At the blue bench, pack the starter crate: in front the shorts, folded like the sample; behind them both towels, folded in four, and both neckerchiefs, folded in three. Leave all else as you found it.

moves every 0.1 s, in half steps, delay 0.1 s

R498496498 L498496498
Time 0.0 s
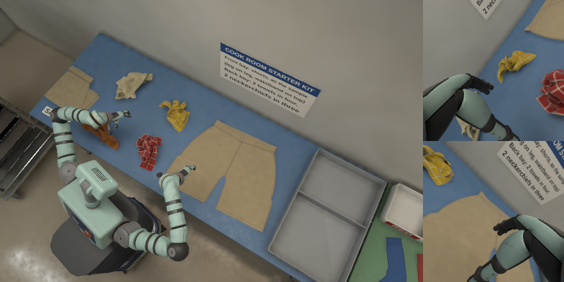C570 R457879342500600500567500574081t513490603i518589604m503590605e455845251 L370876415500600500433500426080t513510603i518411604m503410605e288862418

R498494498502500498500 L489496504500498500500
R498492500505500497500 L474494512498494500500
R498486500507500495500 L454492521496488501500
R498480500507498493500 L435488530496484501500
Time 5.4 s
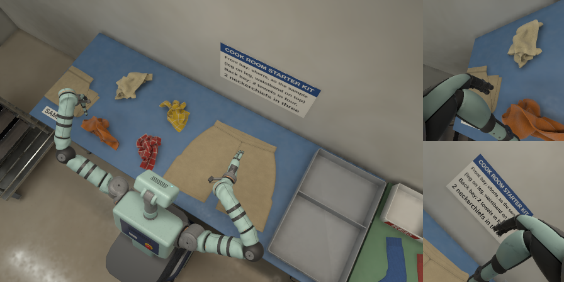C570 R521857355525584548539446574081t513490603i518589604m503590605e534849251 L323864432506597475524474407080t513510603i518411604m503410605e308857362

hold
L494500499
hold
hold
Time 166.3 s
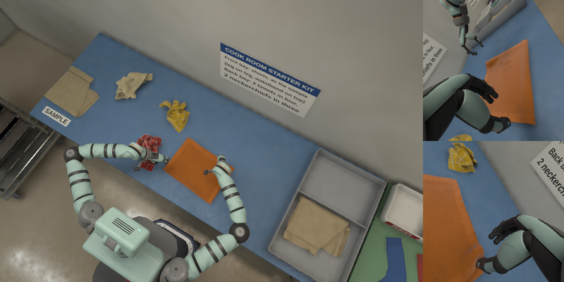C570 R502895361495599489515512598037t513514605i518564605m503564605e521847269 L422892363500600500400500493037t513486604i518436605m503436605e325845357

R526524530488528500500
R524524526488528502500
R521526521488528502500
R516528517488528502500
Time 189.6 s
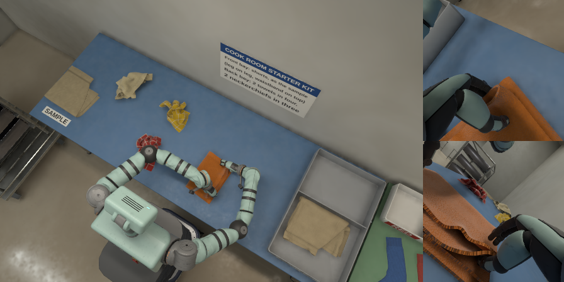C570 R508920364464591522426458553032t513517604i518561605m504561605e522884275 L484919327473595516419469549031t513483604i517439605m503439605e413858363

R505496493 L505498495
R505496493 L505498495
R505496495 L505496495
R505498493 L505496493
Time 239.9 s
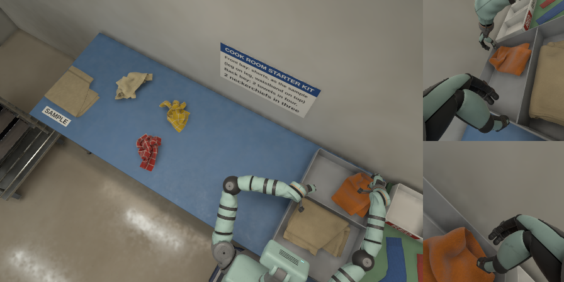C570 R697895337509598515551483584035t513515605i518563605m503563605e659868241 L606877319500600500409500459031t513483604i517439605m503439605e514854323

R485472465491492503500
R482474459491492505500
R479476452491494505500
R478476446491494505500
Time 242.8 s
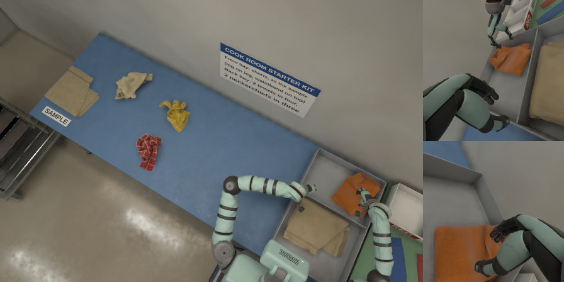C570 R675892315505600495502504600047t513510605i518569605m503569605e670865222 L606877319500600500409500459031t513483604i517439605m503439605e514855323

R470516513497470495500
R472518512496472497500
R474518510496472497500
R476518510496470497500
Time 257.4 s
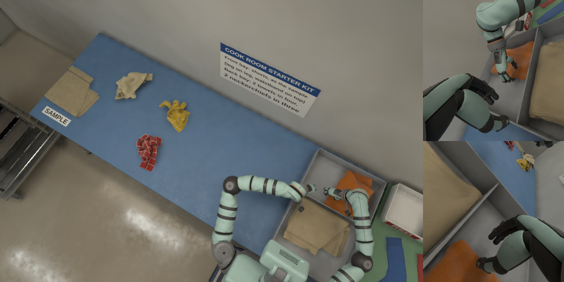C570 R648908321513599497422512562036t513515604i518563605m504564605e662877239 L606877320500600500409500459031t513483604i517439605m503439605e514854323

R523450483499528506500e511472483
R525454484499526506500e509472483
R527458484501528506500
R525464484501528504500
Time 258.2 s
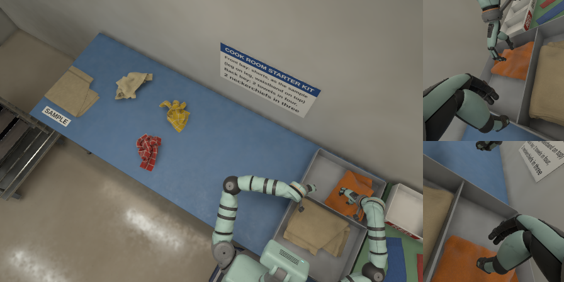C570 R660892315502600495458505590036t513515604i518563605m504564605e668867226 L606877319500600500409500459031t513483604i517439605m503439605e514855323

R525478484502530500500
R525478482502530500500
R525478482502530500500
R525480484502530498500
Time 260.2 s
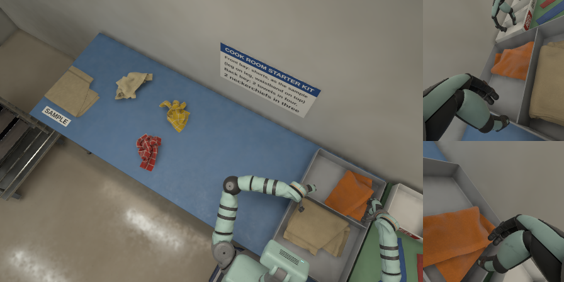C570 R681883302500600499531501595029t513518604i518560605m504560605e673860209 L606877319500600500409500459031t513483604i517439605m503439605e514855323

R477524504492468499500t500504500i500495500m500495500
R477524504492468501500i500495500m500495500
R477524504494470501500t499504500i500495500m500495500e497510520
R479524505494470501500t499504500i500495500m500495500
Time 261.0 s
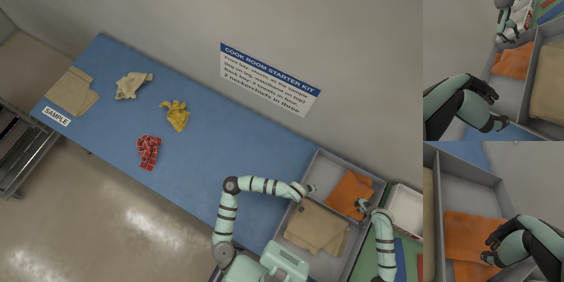C570 R673895304503599489485511598009t513527604i518549605m504549605e672866215 L606877319500600500409500459031t513483604i517439605m503439605e514854323

R483524503494470499500t500505500i500494500m500494500
R484524501492470499500t500505500
R483524503492470497500t500505500
R485524504493470495500t500504500
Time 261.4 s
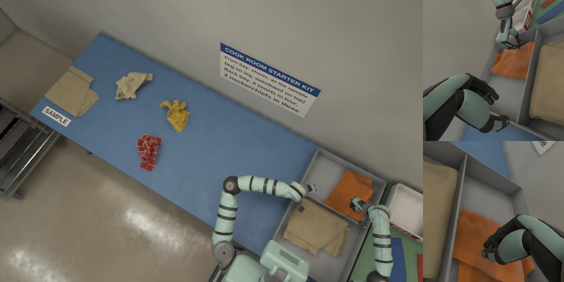C570 R670901305506599485463517591000t513532605i518543606m504543606e671870220 L606877319500600500409500459031t513483604i517439605m503439605e514854323

R485526504491470495500t501509496i499493497m500497498
R486526502491470495500t502519491i498486494m500494496
R488526502491470495500t502514494i499490496m500496497
R490526502493472493500t501504499i499496499m500499500
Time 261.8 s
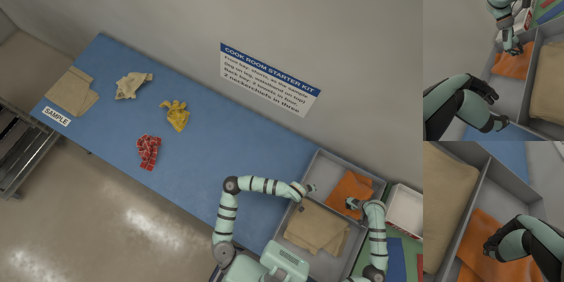C570 R668908306514597481443524579000t512536604i518541605m503540605e669873226 L606877319500600500409500459031t513483604i517439605m503439605e514854323

R490520500495478495500t501501500i498498499m500500501
R492512499495484495500i499498499
R494504499496490497500
Rt501503499i500499500
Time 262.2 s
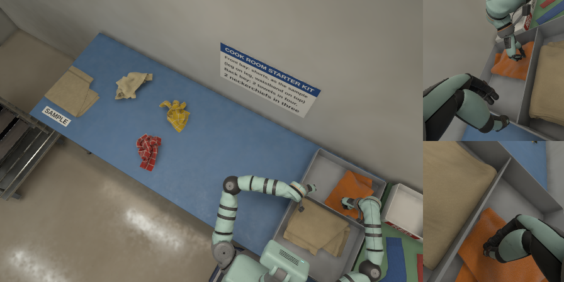C570 R666913307521595479431530566000t512534604i518541605m503541605e667875230 L606877319500600500409500459031t513483604i517439605m503439605e514854323

Rt501502499i500501500
hold
Rt501503499i500499500
hold
R498500498
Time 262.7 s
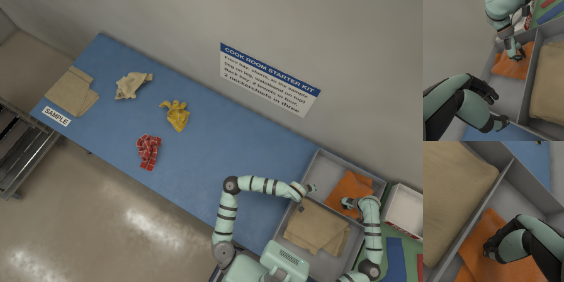C570 R666913307522595479430531565000t512534604i518541605m503540605e667875231 L606877319500600500409500459031t513483604i517439605m503439605e514854323

R498504498
R498508498
R496510497
R496510497
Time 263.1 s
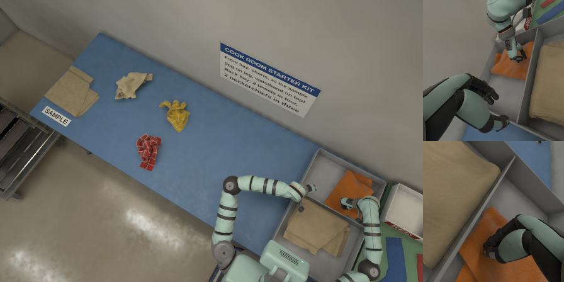C570 R666915307522595479430531565000t512534604i518542605m503540605e667876231 L606877319500600500409500459031t513483604i517439605m503439605e514854323

R498510498
R498510498t500503499
R498510500
R498508500t502515494i498488495m501494497
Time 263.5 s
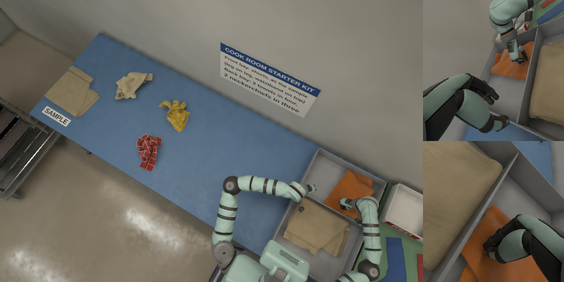C570 R666919307522595479430531565000t512534604i518542605m503540605e667878231 L606877319500600500409500459031t513483604i517439605m503439605e514854323

R498504498t504527485i497480489m501490494
Rt506533481i496476486m501488493
R498500498
Rt506529482
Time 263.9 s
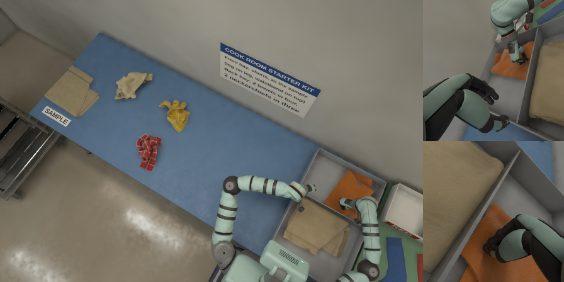C570 R666920307522595479430530565000t511539602i518537604m504539605e667878231 L606877319500600500409500459031t513483604i517439605m503439605e514854323

hold
hold
R501496496
R505496495
R509498495
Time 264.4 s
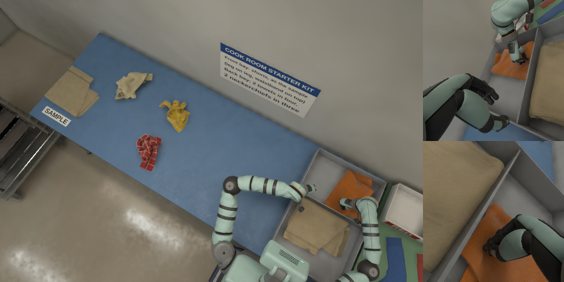C570 R667920306522595479430531565000t511540602i518537604m504539605e667878230 L606877319500600500409500459031t513483604i517439605m503439605e514854323

R511498494
R513498492
R513498494
R513496494
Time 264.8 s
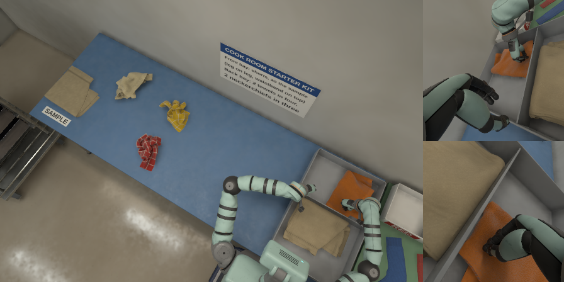C570 R670920305522595479430530565000t511540602i518537604m504539605e667879230 L606877319500600500409500459031t513483604i517439605m503439605e514854323

R513496494
R513498494
R511498492
R513496492
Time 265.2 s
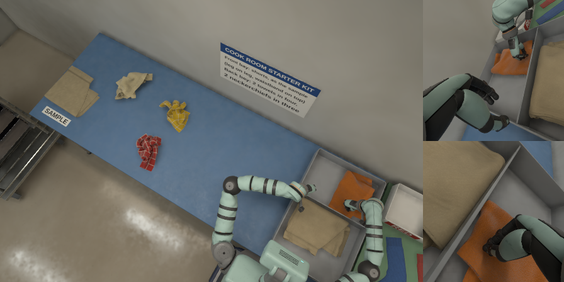C570 R673920304522595479430530565000t511540602i518537604m504539605e668879229 L606877319500600500409500459031t513483604i517439605m503439605e514854323

R513496494
R509498495
R505498495
R503496496
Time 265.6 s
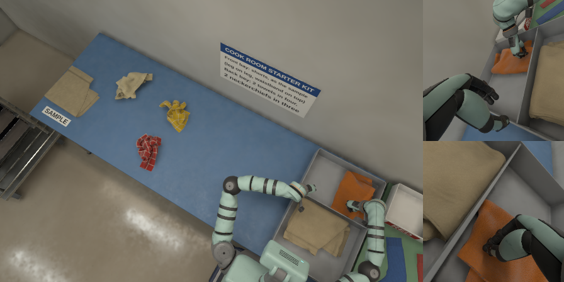C570 R676920304522595479430530565000t511540602i518537604m504539605e668879229 L606877319500600500409500459031t513483604i517439605m503439605e514854323

hold
hold
R498498498
hold
hold
R498498498
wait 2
R503498496
R505498495
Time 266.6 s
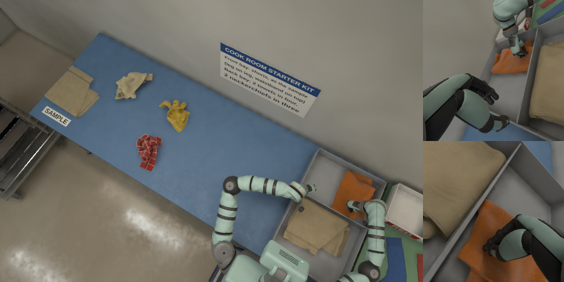C570 R676920303522595479430531565000t511540602i518537604m504539605e668879229 L606877319500600500409500459031t513483604i517439605m503439605e514854323

R509496493
R511496494
R511496494
R513496494
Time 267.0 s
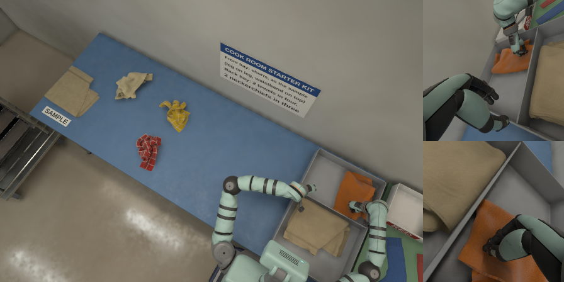C570 R679920303522595479430530565000t511540602i518537603m504539605e668879229 L606877319500600500409500459031t513483604i517439605m503439605e514854323

R513496494
R511498494
R513498494
R513498494
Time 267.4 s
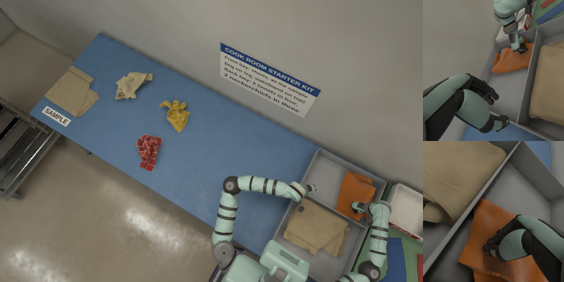C570 R682920302522595479430530565000t511540602i518536603m504539605e668879229 L606877319500600500409500459031t513483604i517439605m503439605e514854323

R513496496
R513496496
R513498496
R513498496
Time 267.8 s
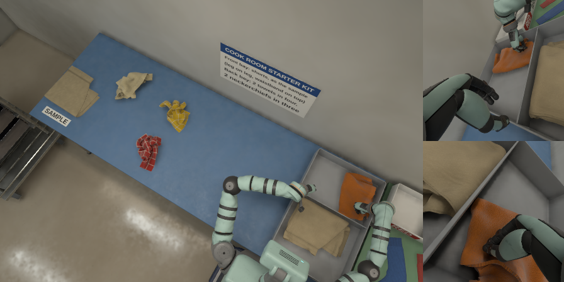C570 R685919301522595479430530565000t511540602i518536603m504539605e667879230 L606877319500600500409500459031t513483604i517439605m503439605e514854323

R509498495
R507498497
hold
hold
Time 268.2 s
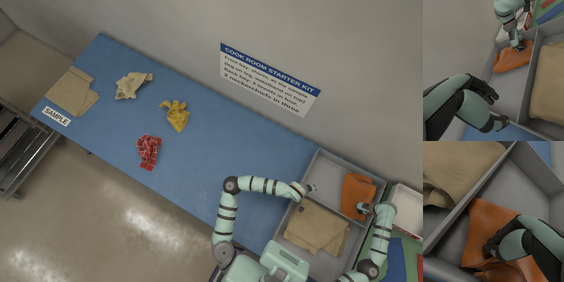C570 R688920301522595479430530565000t511540602i518536603m504539605e667878231 L606877319500600500409500459031t513483604i517439605m503439605e514854323

hold
R498488498502502500500t506524486i497485491m501491495
R496480497502504500500t503507496i500500499m500504499
R496472497502506502500t502484502i501520503m499519501
R496464499504508503500t502475503i501522502m500522501
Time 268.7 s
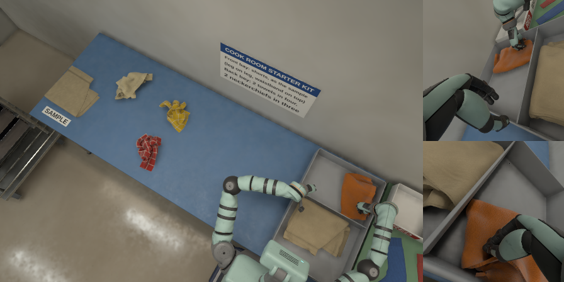C570 R688918301521595479431530566000t511540602i518538604m503540605e667878231 L606877319500600500409500459031t513483604i517439605m503439605e514854323

R494460499504508503500t502476503i499520501m500515501
R492462499504508503500i499513500m501510500
R494466499504510503500
R494466499504514503500
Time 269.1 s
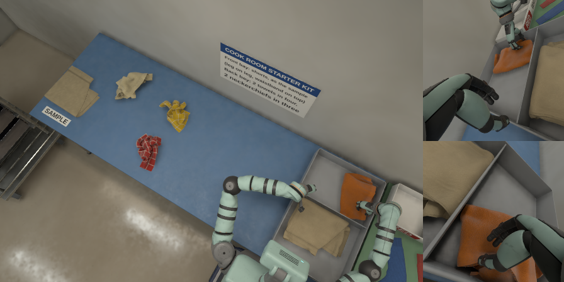C570 R687911302518596480435527571030t513517605i518560606m503560606e667874230 L606877319500600500409500459031t513483604i517439605m503439605e514854323

R494468499504520501500
R494470499506526501500e506484485
R494468497508528501500
R494468497508528501500
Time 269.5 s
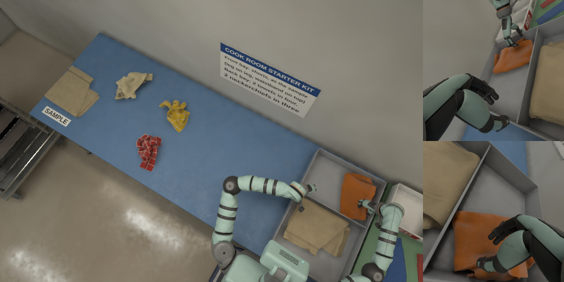C570 R686904302514597481446523581036t513515605i518563606m504563605e669871227 L606877319500600500409500459031t513483604i517439605m503439605e514854323

R494470497508528501500
R494470499508528501500
R494470499508528501500
R494472499508528501500
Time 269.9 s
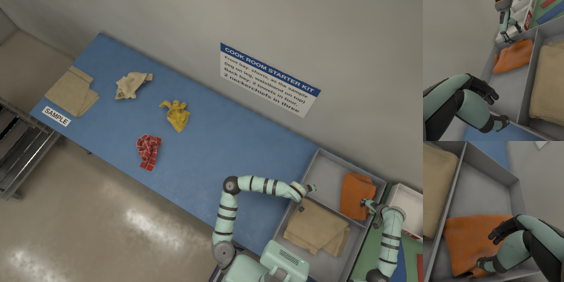C570 R686898302509598484465518592036t513515605i518563606m504563605e671868221 L606877319500600500409500459031t513483604i517439605m503439605e514854323

R494472497508528501500
R494472497508528501500
R494474497508528501500
R494474497508530501500
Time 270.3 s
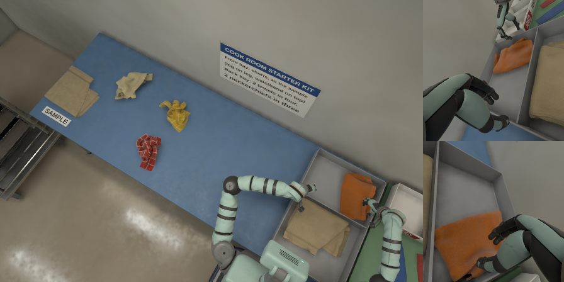C570 R685892302505599489488511599036t513515605i518563606m504563605e673865214 L606877319500600500409500459031t513483604i517439605m503439605e514854323

R492474499506530501500
R492474497506528501500
R494476497508528501500
R494478497508528501500
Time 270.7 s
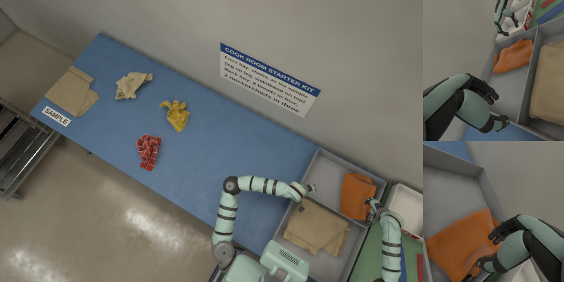C570 R684888302502600493508507599036t513515605i518563606m504563605e673863212 L606877319500600500409500459031t513483604i517439605m503439605e514854323

R492478497508528501500
R492480497508528501500
R494482497506522501500
R494486499504516501500
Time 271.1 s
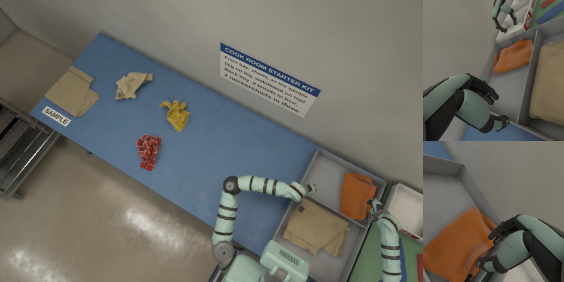C570 R683884302500600499529501596036t513515605i518563606m504563605e673860209 L606877319500600500409500459031t513483604i517439605m503439605e514854323

R496492499
hold
hold
R495502503498494498500t500499500i500501500m500501500 L494496497
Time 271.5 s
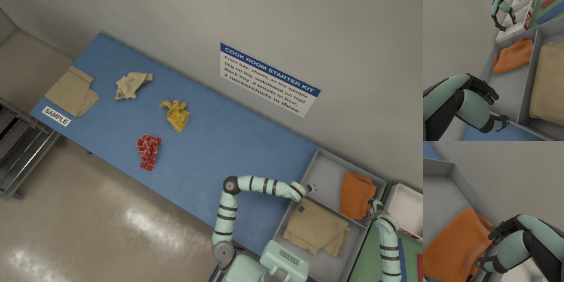C570 R683882302500600501536499593036t513515605i518563606m504563605e673859208 L606877319500600500409500459031t513483604i517439605m503439605e514854323

R492506511499486496500t500493500i500507500m500507500 L490496496
R489512520497478495500t500488500i500512500m500512500e495508530 L486496498
R486516526497472493500t500488500i500511500m500511500e494510536 L482496497
R486516526497468491500i500507499e494514536 L480496497
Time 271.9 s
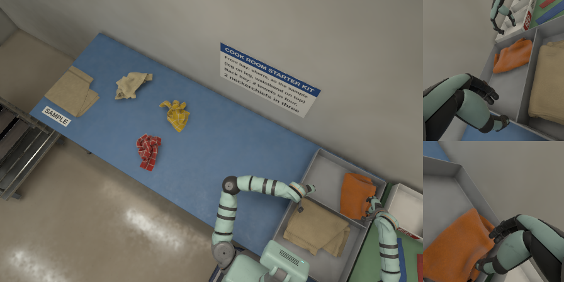C570 R682884304502600499527500596047t513510605i518569606m504569606e672860211 L605877319500600500409500459031t513483604i517439605m503439605e513854323

R486518526495468493500 L480494497
R486518524495468493500 L480494497
R486516522497468491500 L480494497
R486516522497468491500 L480494497
